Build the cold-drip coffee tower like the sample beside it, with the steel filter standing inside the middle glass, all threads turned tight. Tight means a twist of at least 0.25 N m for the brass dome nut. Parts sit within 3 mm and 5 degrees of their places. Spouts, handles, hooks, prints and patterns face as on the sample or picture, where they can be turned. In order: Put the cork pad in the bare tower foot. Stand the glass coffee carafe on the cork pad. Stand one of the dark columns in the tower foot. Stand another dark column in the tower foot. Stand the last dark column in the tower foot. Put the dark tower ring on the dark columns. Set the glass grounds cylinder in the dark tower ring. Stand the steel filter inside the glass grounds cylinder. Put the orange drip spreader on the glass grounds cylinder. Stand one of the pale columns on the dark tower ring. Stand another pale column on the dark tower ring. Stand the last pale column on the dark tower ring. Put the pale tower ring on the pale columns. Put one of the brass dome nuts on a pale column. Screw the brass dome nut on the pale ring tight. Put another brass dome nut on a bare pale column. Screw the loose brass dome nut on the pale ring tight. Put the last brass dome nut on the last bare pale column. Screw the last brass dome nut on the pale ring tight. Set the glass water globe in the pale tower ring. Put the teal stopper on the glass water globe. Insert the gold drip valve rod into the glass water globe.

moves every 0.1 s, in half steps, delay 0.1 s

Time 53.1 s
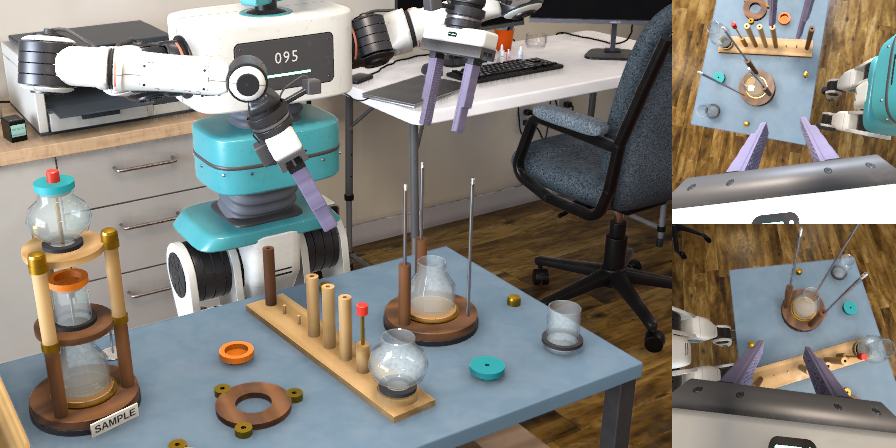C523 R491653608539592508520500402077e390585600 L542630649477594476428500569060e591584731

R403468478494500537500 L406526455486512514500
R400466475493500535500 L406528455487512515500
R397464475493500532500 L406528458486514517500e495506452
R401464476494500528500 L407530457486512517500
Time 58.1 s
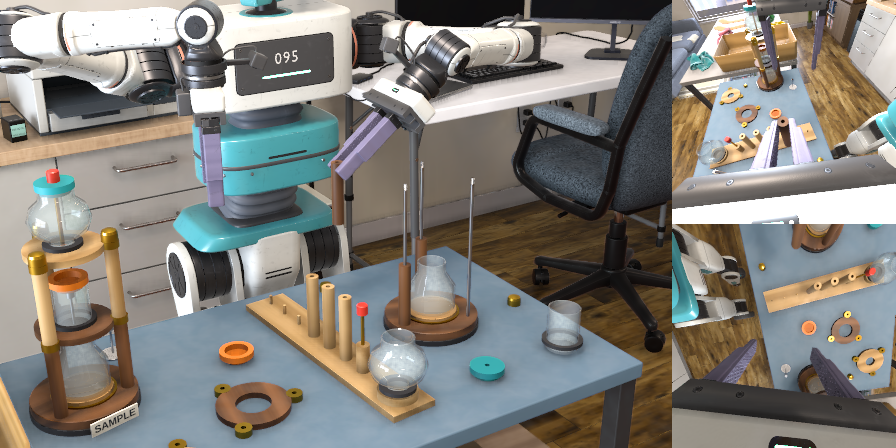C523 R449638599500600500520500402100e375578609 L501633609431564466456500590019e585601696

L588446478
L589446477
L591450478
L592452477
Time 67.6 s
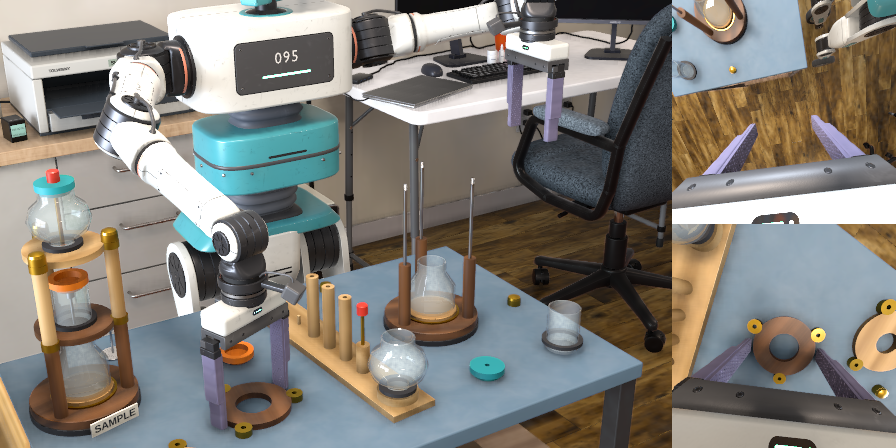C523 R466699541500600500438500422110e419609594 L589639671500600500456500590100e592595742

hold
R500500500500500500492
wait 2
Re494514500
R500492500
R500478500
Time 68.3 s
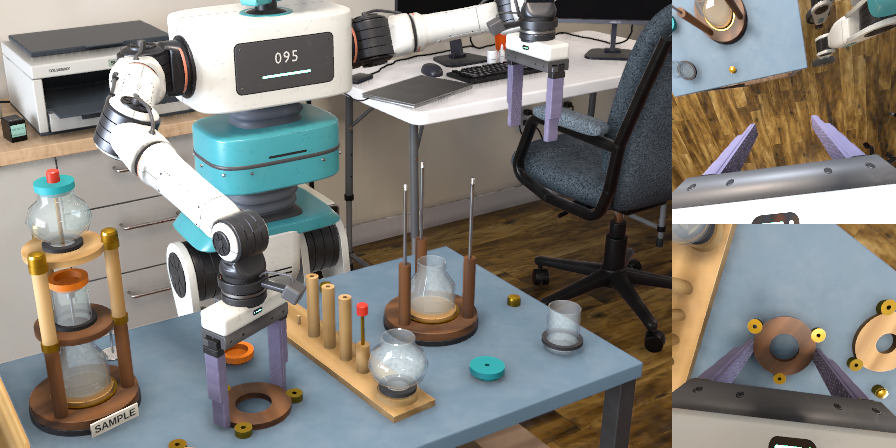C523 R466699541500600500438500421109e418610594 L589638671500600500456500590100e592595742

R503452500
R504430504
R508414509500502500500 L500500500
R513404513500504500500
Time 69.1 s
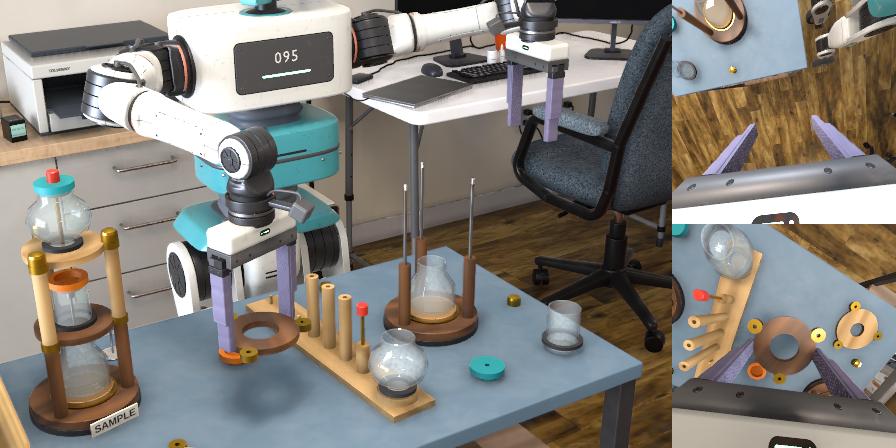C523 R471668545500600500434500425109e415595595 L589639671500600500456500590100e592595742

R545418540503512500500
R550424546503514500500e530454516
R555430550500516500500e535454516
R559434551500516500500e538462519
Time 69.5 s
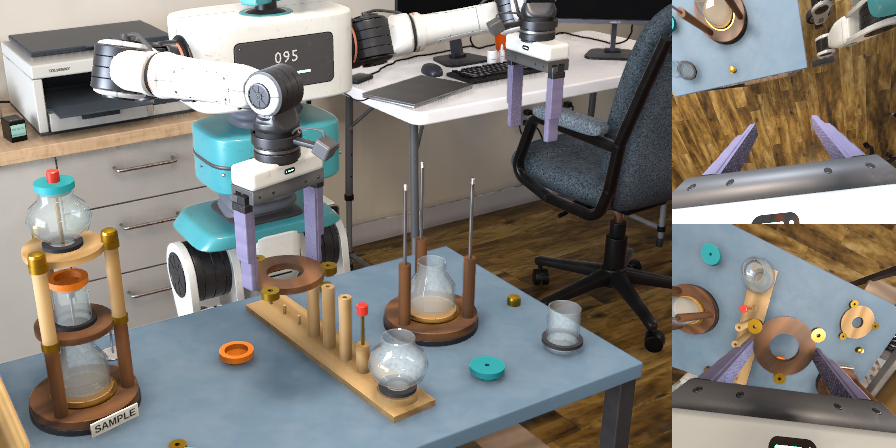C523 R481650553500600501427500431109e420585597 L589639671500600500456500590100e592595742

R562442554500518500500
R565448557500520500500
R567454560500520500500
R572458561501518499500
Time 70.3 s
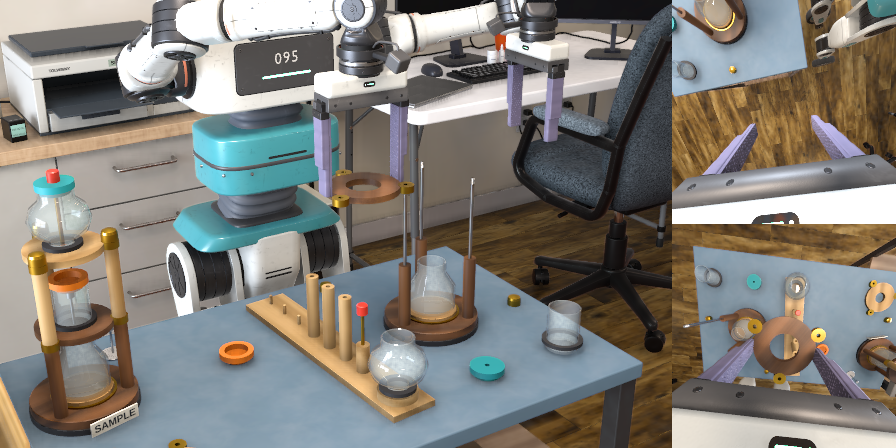C523 R510628580499600500410500456109e442574608 L589639671500600500456500590100e592595742

R576488566500522500500
R577494567500522497500
R572504564500520497500
R562516554500518500500
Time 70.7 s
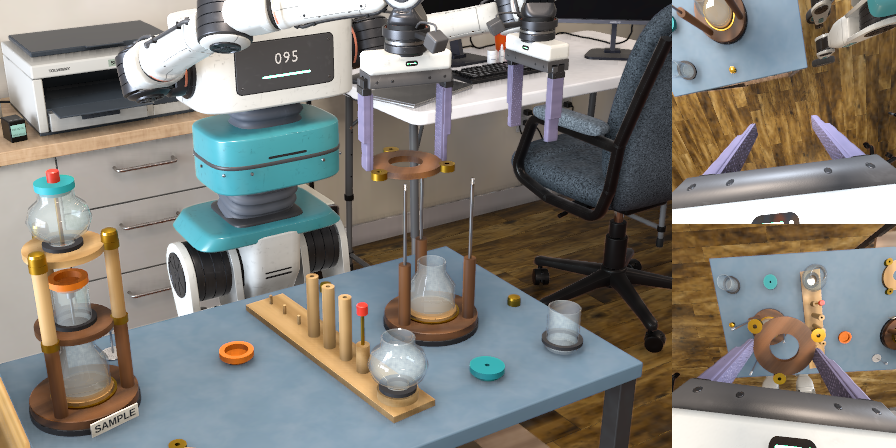C523 R527625595500600501404500472109e458574619 L590639671500600500456500590100e592595742

R544524536500512500500
R522526517
R506518503
hold
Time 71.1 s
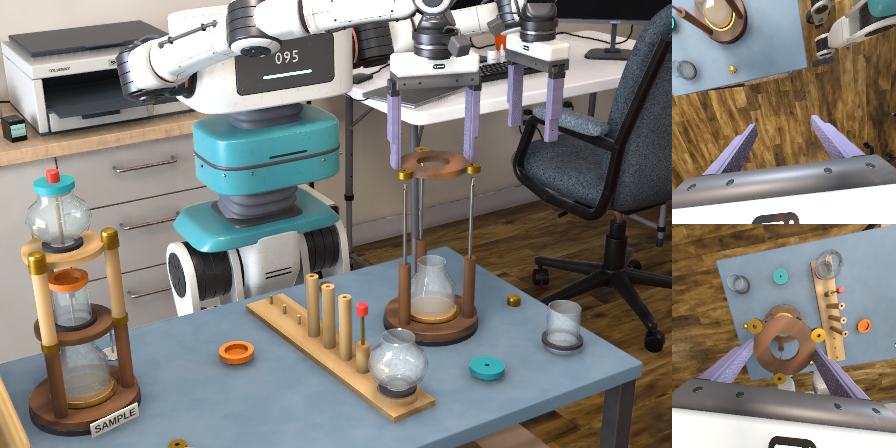C523 R537630603500600500402500480109e467578626 L590639671500600500456500590100e592595742

R500502500
hold
hold
hold
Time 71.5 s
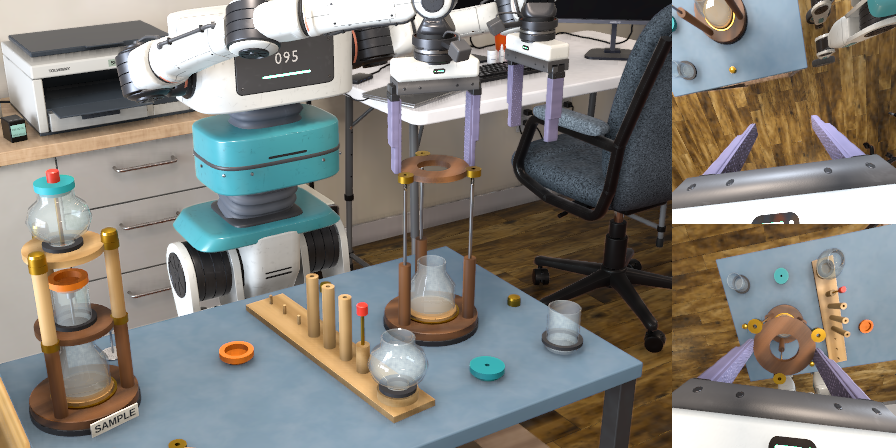C523 R537631603500600500402500480109e466578625 L589639671500600500456500590100e592595742

R499500501500502500500
R500502503
R501506501
R500510500
R500512500
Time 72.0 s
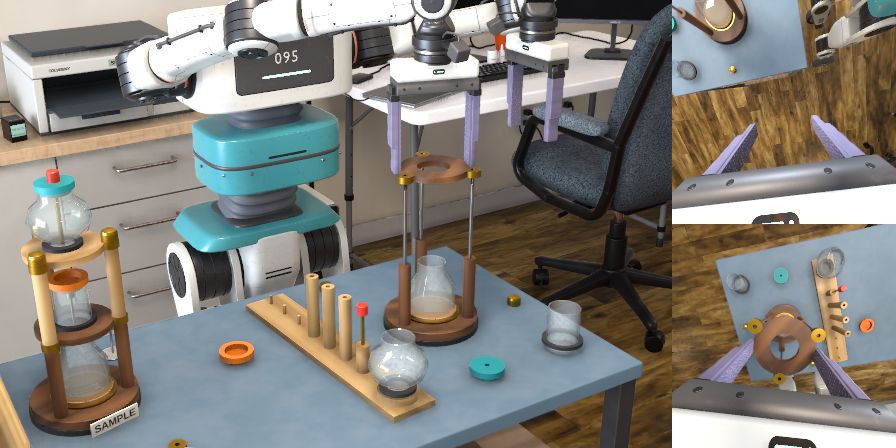C523 R537632604500600500402500481109e466578625 L589639671500600500456500590100e592596742

R500510500
hold
hold
R500500500
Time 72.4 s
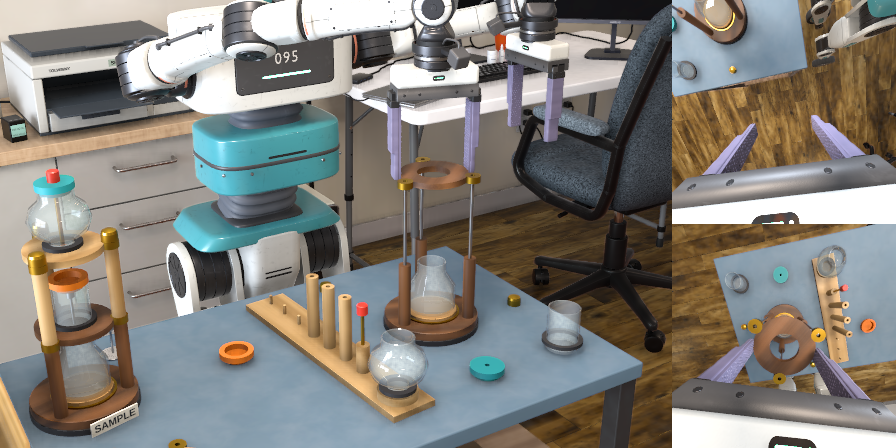C523 R537634603500600500402500481109e465578624 L589639671500600500456500590100e592596742

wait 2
R500514500
R500530500
R500550500
R501566501
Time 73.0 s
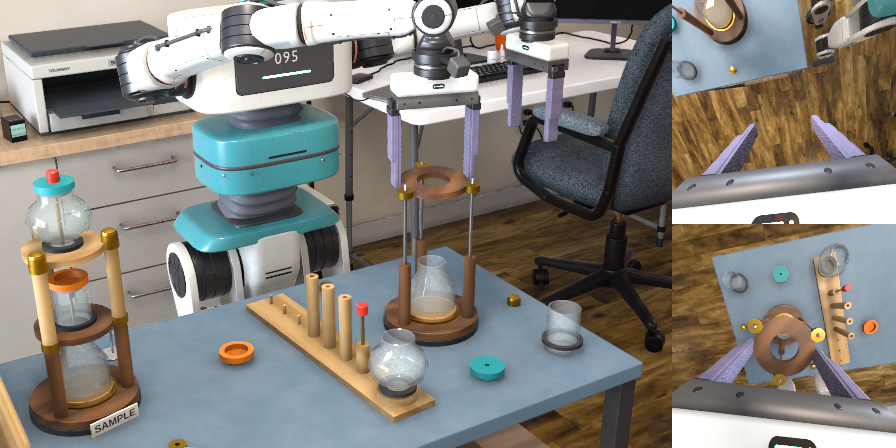C523 R537638603500600500402500481109e465579622 L589639671500600500456500590100e592595742

R500574500
R500574500
R500572500e503524489
R500570500
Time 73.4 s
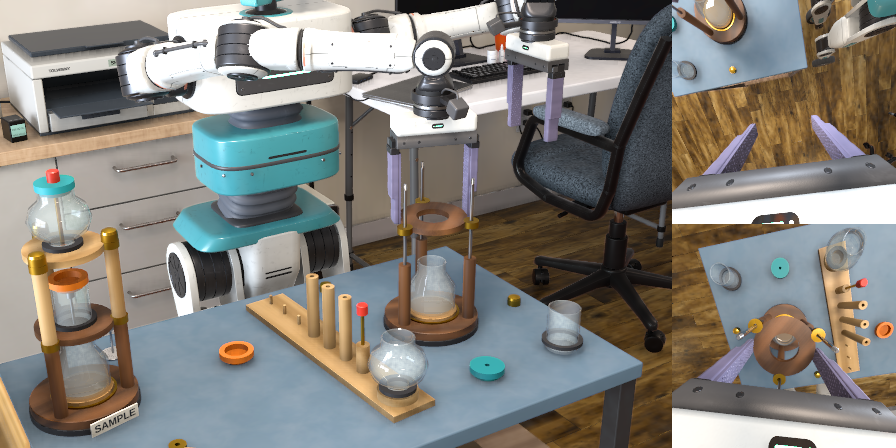C523 R537655603500600500402500481109e463585618 L589639671500600500456500590100e592596742

R500556500
R500540500
R500524500
R500512500
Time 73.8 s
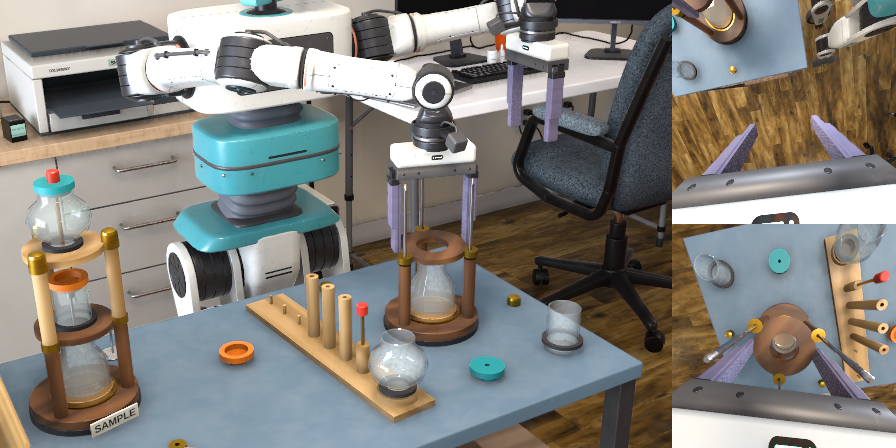C523 R537666603500600500402500481109e463590616 L589639671500600500456500590100e592595742

R500506500
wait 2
R501502501500500500510
R501502501500500500509
hold
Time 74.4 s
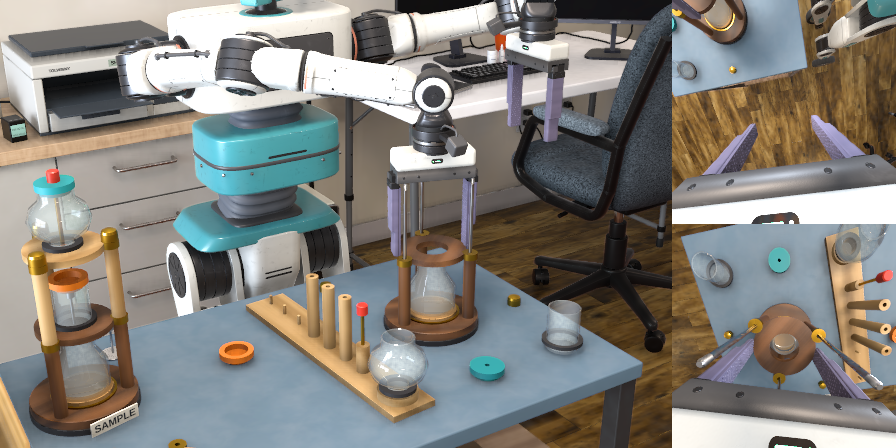C523 R537667603500600500402500481109e463591616 L589639671500600500456500590100e592595742

hold
R500500500
hold
R499492499 L500498492499498501500
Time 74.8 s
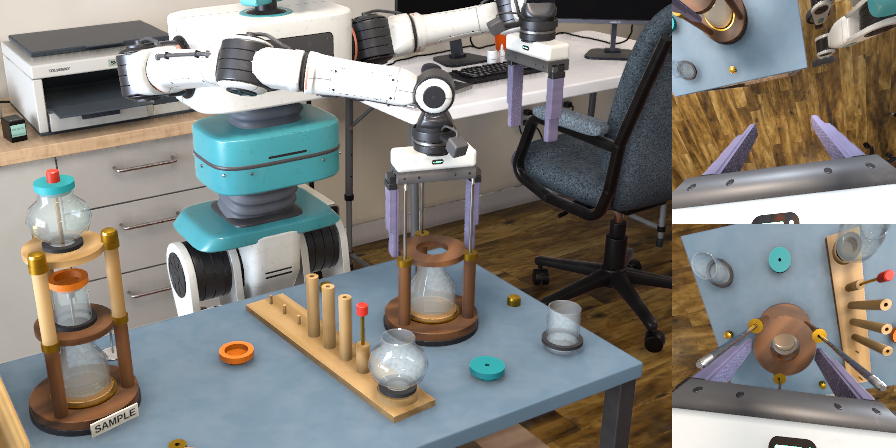C523 R537667604500600500402500481118e463591616 L589639671500600500456500590100e592595742

R499478499 L499496479499494504500
R487464498 L496498456497488508500
R467456498 L496508425494482511500
R442456495501500501482 L495518404491476511481
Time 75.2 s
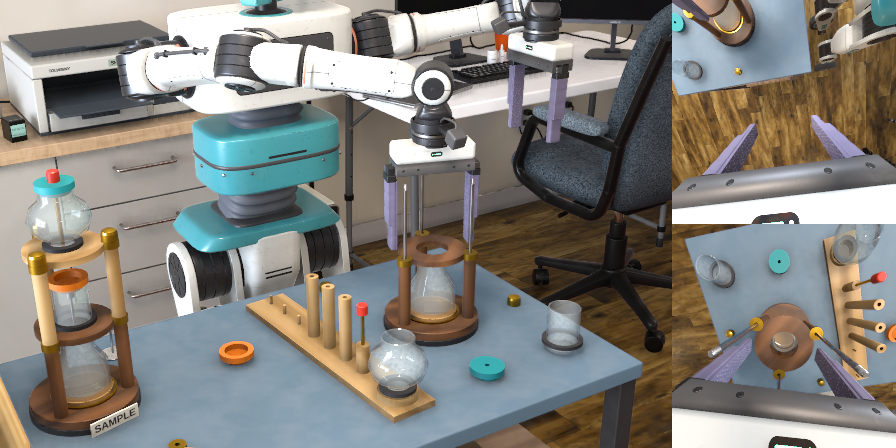C523 R536663604500600500402500481118e462588616 L589638666497600499452500588100e593595738

R418462494 L494524394490474513500
R404466496 L495528390489474514500
R398470496 L497532391487472513500
R397474495 L498534392486472511500e492508441
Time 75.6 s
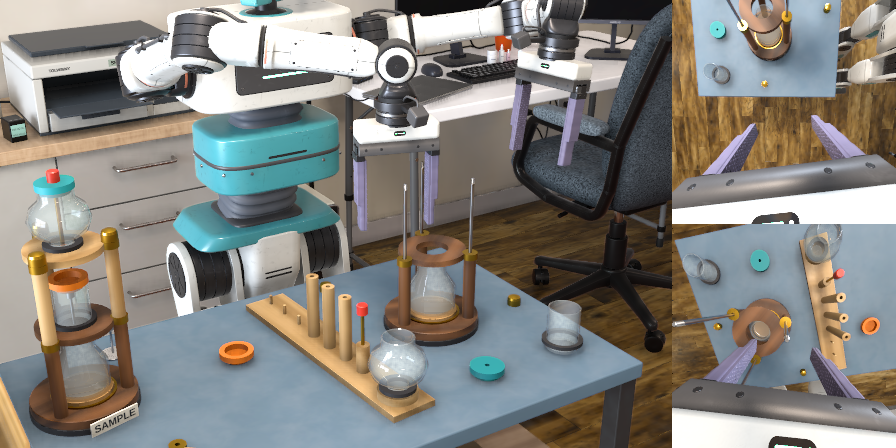C523 R519654602500600500402500481100e445578607 L588643644487599491436499577092e593595722

R397478495 L498534392484474510500e489508443
R397478495 L497536391484474510500
R397480495 L498540392484474510500
R397480495e400486500 L500542394483474508500
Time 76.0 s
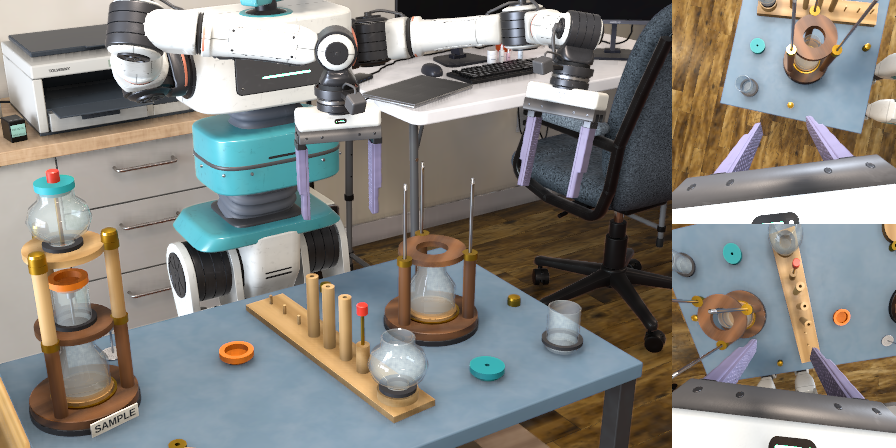C523 R497649601500600500402500481100e422573602 L587651620482596479422499563081e590597708

R395480493 L501544395483474508500
R395480493 L501548398483474508500
R395480493 L501552398483474505500
R398480493 L501558407484476504500
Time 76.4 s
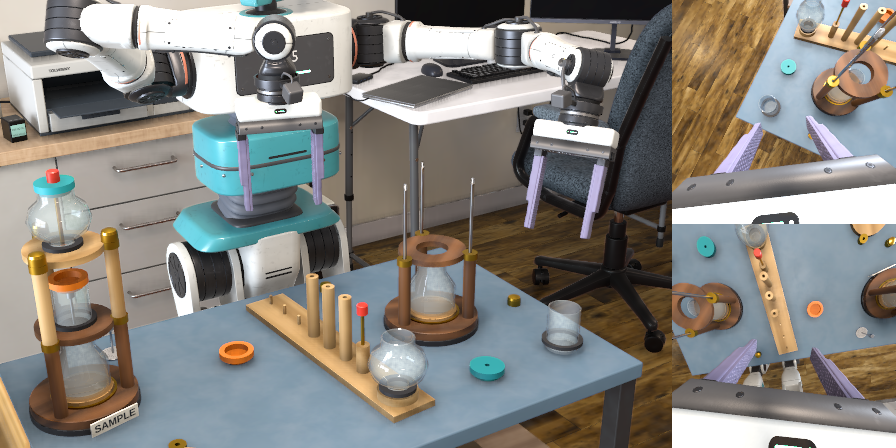C523 R474644600501600500402501481100e399572603 L587660597480591465411499546081e585603695

R402480495 L502566419486480503500
R421482496 L503562443489486503500
R446486497 L502548470
R472492497e477500511 L503528489
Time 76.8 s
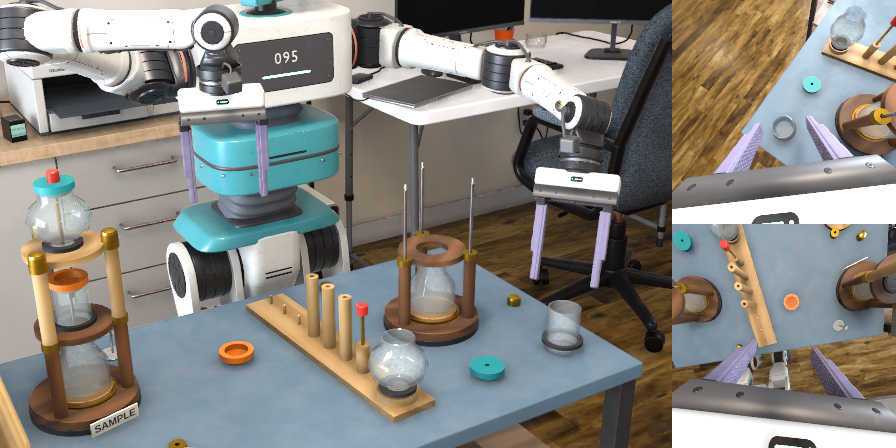C523 R454640599500600500402501481100e379576608 L587674580483587454406499533081e578612684

R487498498 L503512497499498499500
R497500500
hold
hold
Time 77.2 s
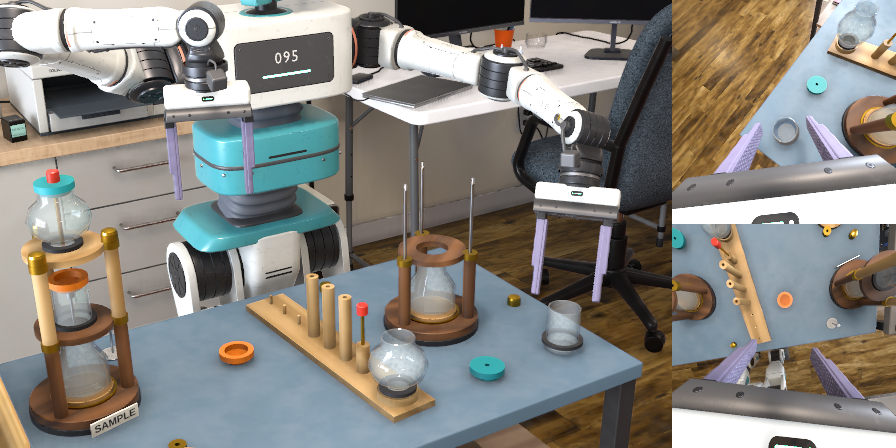C523 R450639599500600501402500481100e376576609 L587678579484587453405500532081e577613683

L500508500
L500518500
L500530500
L500534500
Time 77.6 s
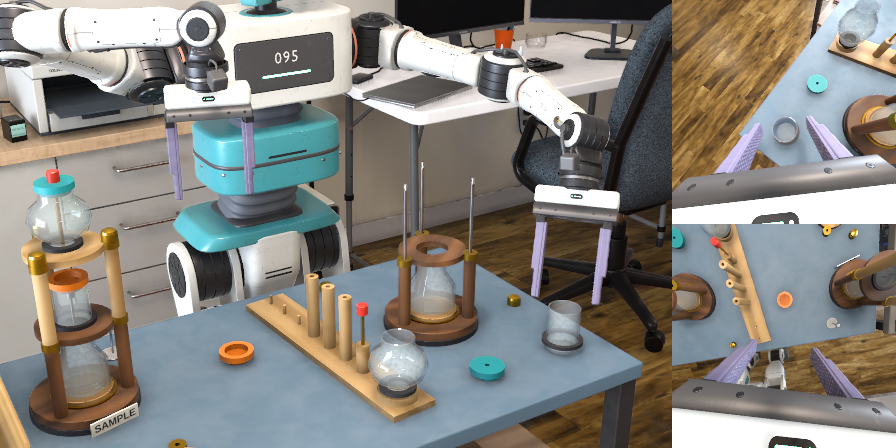C523 R450639599499600501402500481100e376576609 L587679579484587453405500532081e576614683

L500528500
L500518500
hold
L500502500
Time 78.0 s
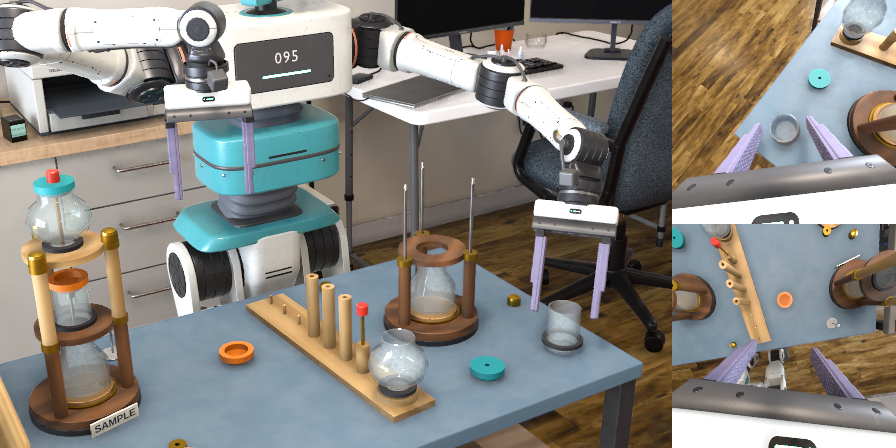C523 R450639599499600501402500481100e376576609 L587685579484587453405500532081e575617682

L500500500499500499460
hold
hold
hold
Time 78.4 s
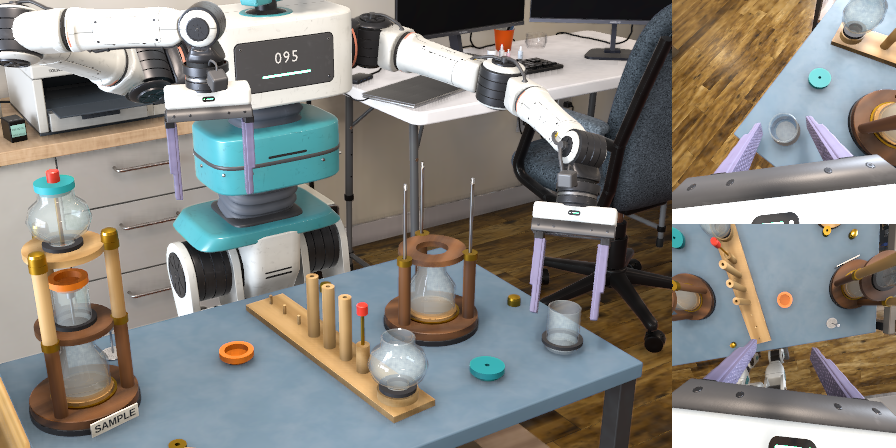C523 R450639599499600501402500481100e376576609 L587686579484586452405500532081e576618682

hold
hold
hold
hold
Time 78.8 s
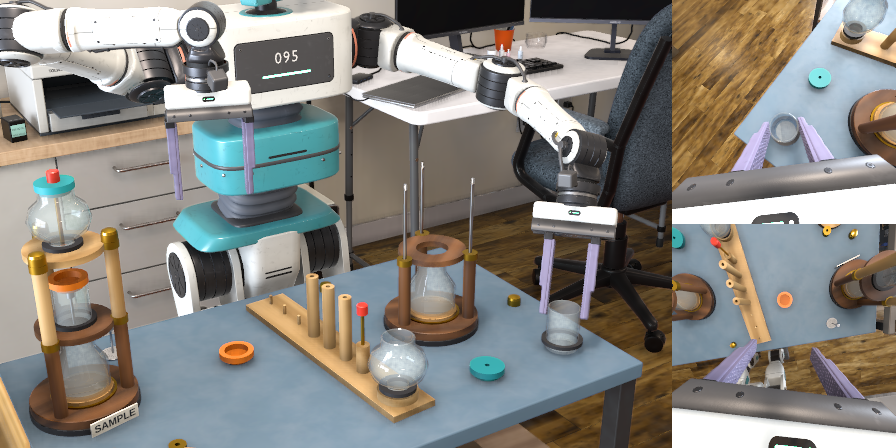C523 R450639599499600501402500481100e376576609 L587686579484586452405500532051e576618682

L500498500
L500484500
L499466499
L496440496
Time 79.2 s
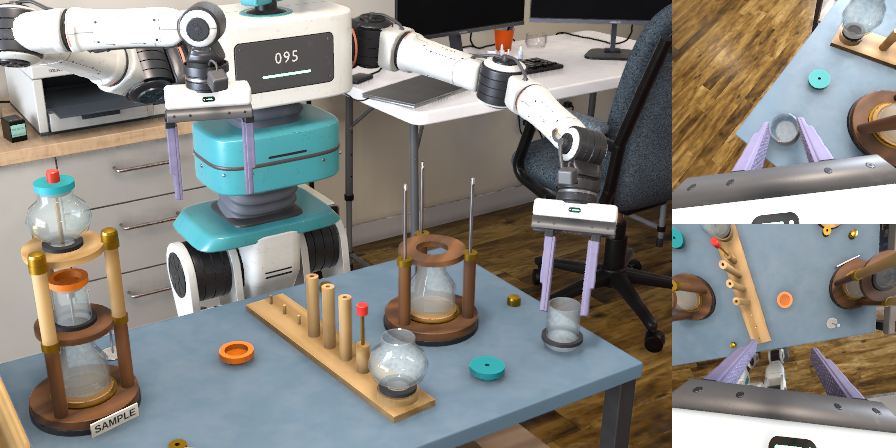C523 R450639599499600501402500481100e376576609 L587683579484586452405500532051e576617683

L487420493
L477406488501498501500
L466404483501496501500
L454408478500496500500
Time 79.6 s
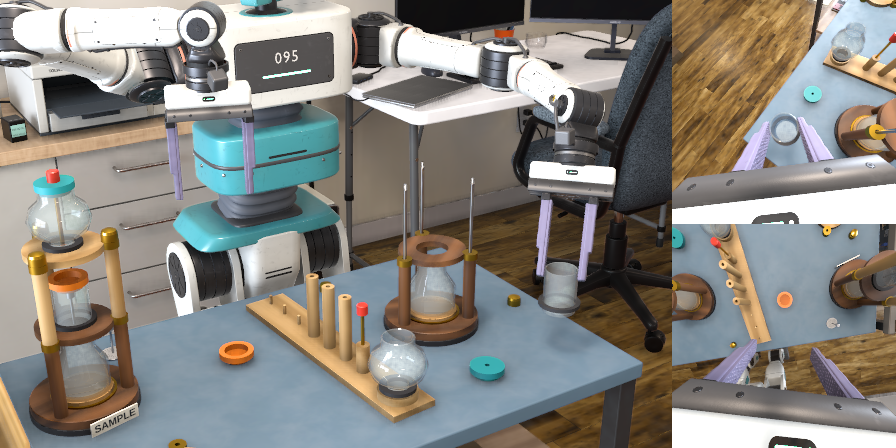C523 R450639599499600501402500481100e376576609 L584665577484586452405500531051e577609682

L445412478500496500500
L437418481500494500500
L428424487500492500500
L421432496500490500500e491450503
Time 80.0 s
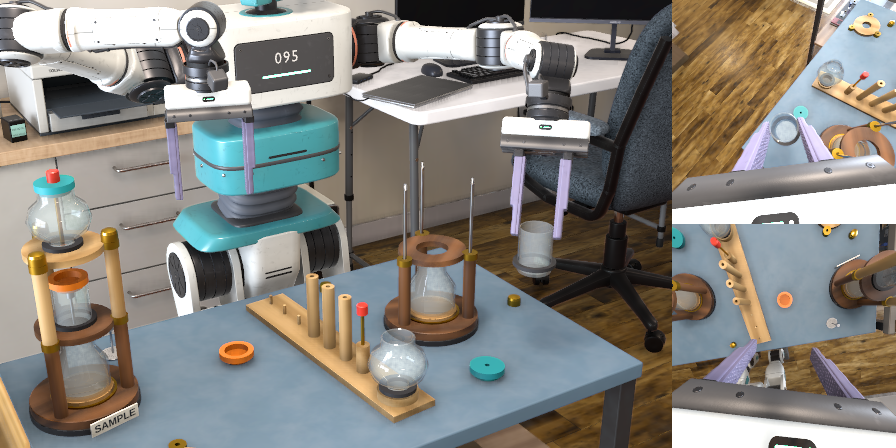C523 R450639599499600501402500481100e376576609 L571646572487587452404500527051e574599680

L418438508500490500500
L416448526500488500500
L419458543501488501500
L426470562500488503500
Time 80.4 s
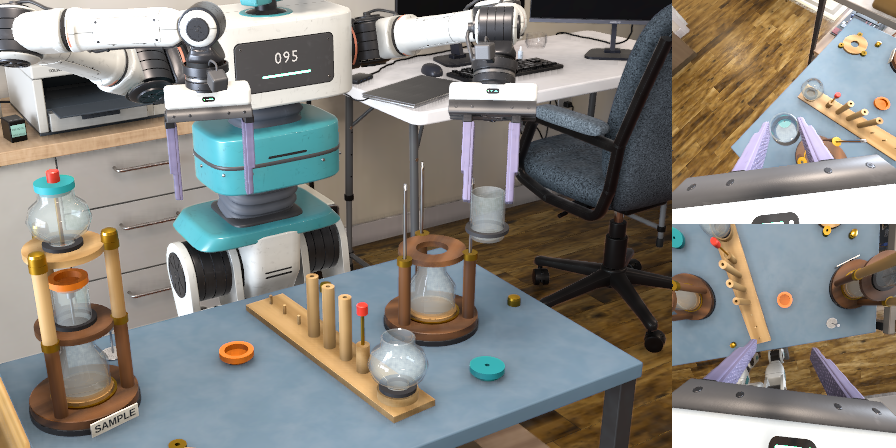C523 R450639599499600501402500481100e376576609 L552634576492587451402501518051e573588681

L434484576501488501500
L448500587501488501500
L461514589501490501500
L477528568
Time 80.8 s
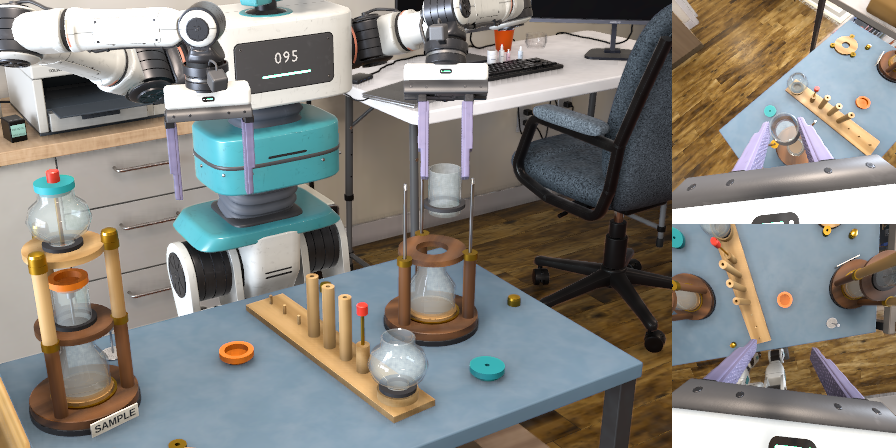C523 R450639599500600501402500481100e376576609 L539631593496586449400501509051e578582690

L490542541501498501500
L498560518
L500572506e508526500
L500560500e503520494
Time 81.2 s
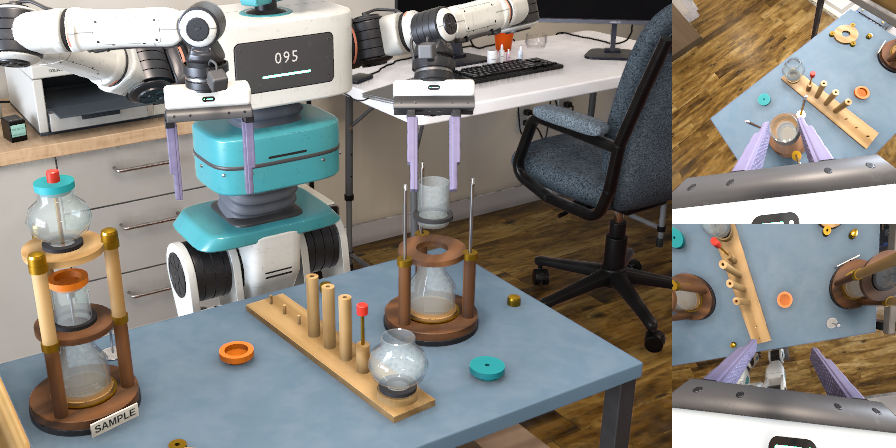C523 R450639599500600501402500481100e376576609 L537642601497586450400500507051e582585696

L500538500e501514496
L500516500
hold
L500500500
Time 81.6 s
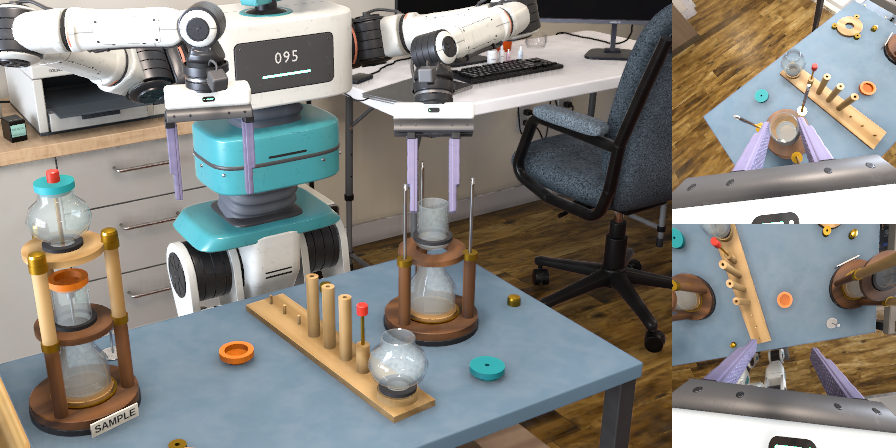C523 R450639599499600501402500481100e376576609 L537649601497586450400500507051e583588696

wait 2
L500504500
L500510500
L500514500
L500514500
L499514501
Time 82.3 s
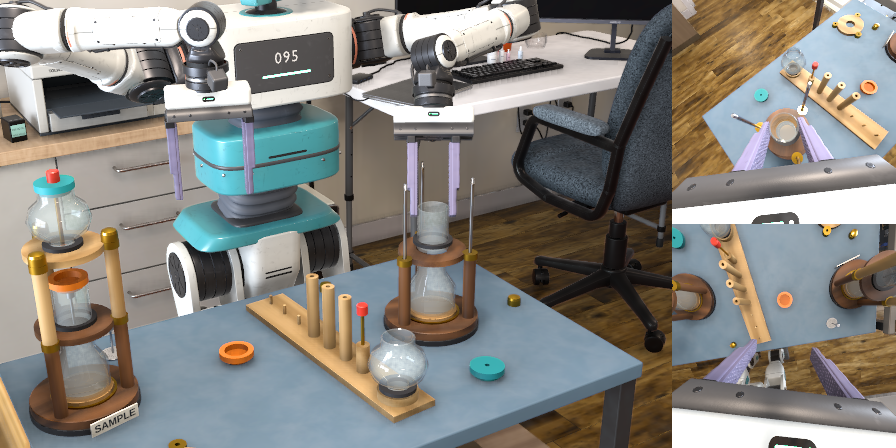C523 R450639599499600501402500481100e376576609 L537651601497587450400500507051e583589696

L500512500
L500508500
hold
hold
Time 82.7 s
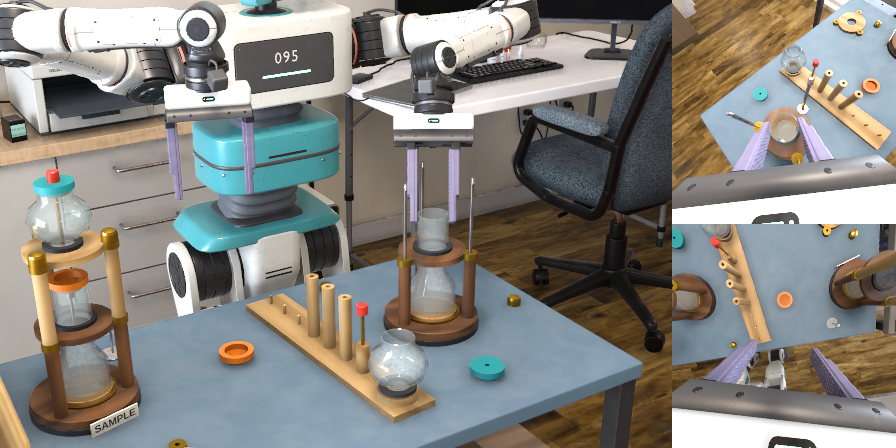C523 R450639599499600501402500481100e376576609 L537654601497586450400500507051e584590696

L500502500500500500511
hold
hold
hold
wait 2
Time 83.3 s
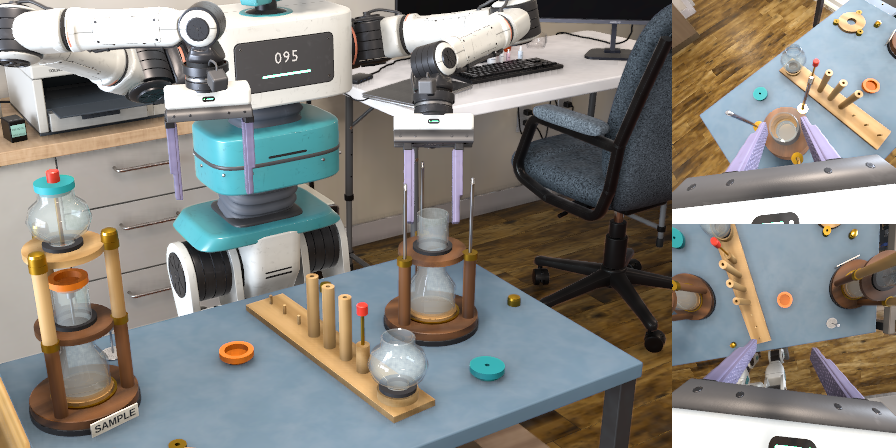C523 R450639599499600501402500481100e376576609 L537654601497586450400500507062e584590696

R496498499 L499492504
R486496494499496499500 L500480511
R469502488499490499460 L503460523
R449518480500482500460 L504436535
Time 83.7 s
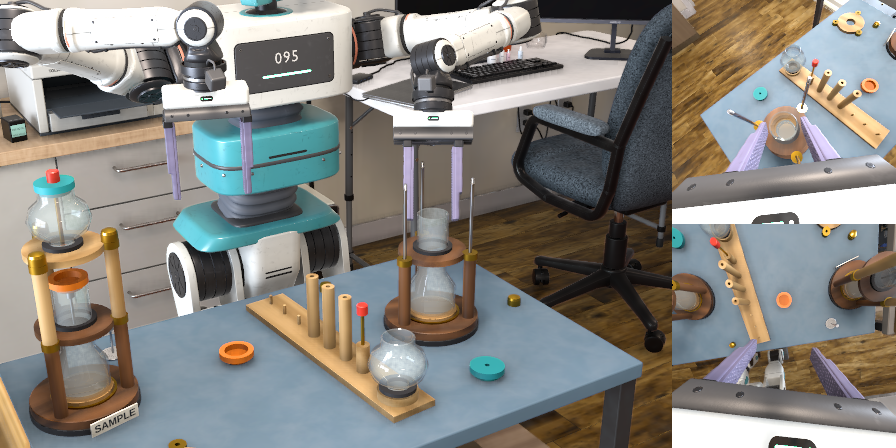C523 R449638598500600500402500480100e374577610 L537652602496586450400500507062e584590697

R434534473500478500460 L504422544
R427544468500476500500 L504416550e504462541
R425550470499474501500 L505422551503500500500e501464538
R427556471499474501460 L509436547504500499500e503474534
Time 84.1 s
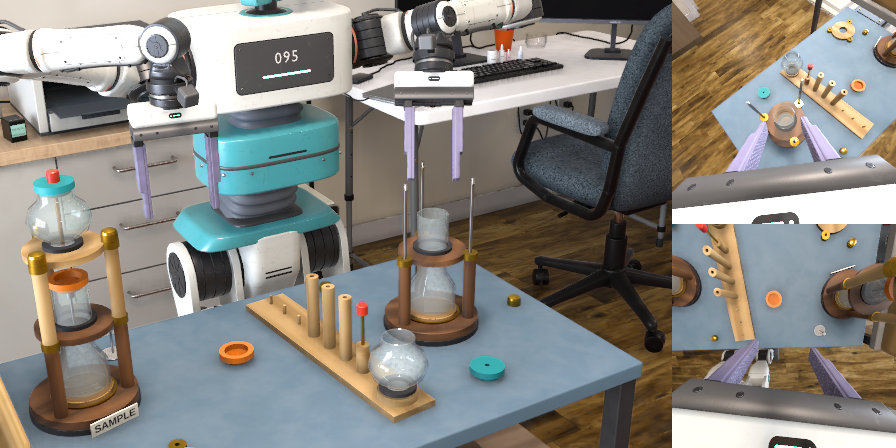C523 R435645593501600500407501464083e363586614 L538636611497586449400500507062e586583705

R430560471499476501480 L525458551510500499538e505486537
R432562471499476501500 L547484566520500500500e509496544
R437566473499478501500 L564500577527500499500
R441570474500480500500 L573512580528500497500
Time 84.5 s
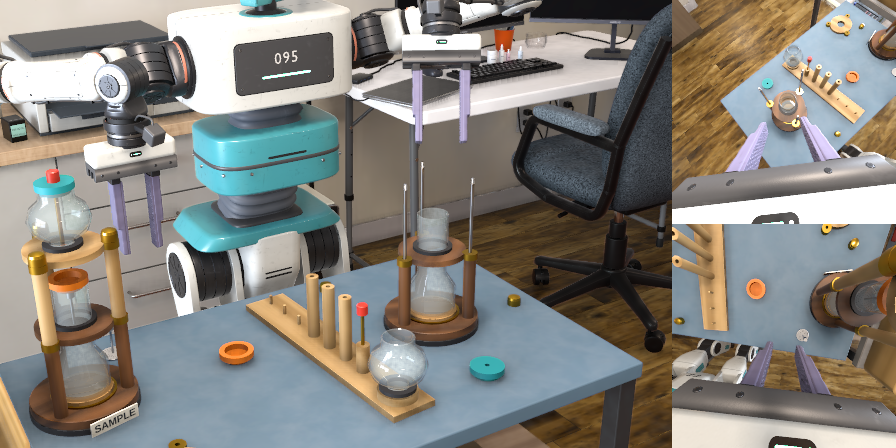C523 R419658586500600500415500447041e353597621 L544626624497590456400500507062e587580714

R449574477500482500500 L574520578528500497500
R461576483497486500500 L574524578528500497500
R476564490497492500500 L576526577527498499500
R490544496500496500500 L576526577525498497500
